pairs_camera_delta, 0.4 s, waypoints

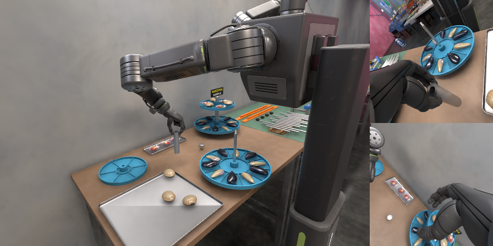R 168 -276 980, 5 93 35, -78 -19 59, 49, tips 13 9 104, 20 70 105, 5 70 105, -8 34 55, -18 33 50. L -40 45 957, 3 93 36, -100 3 2, 19, tips 13 -23 104, 20 -55 105, 5 -54 106, -8 -33 50, -18 -33 45. Base. Camera 566, -5 -93 -35

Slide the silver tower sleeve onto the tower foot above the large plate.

R: position x=+0 y=+0 z=+0 rotation rx=+0.0 ry=+0.0 rz=+0.1 grip=+1 thumb thumb_x=+0 thumb_y=+0 thumb_z=+0 index index_x=+0 index_y=+0 index_z=+0 middle middle_x=+0 middle_y=+0 middle_z=+0 ring ring_x=+0 ring_y=+0 ring_z=+0 little little_x=+0 little_y=+0 little_z=+0 | L: position x=+92 y=-63 z=-56 rotation rx=-0.1 ry=+0.2 rz=-0.7 grip=-15 thumb thumb_x=+0 thumb_y=-11 thumb_z=-3 index index_x=-1 index_y=+4 index_z=-1 middle middle_x=+0 middle_y=+7 middle_z=-2 ring ring_x=-1 ring_y=+0 ring_z=-1 little little_x=+0 little_y=-1 little_z=-2 | base forward=+0 left=+0 turn_left=+0.0
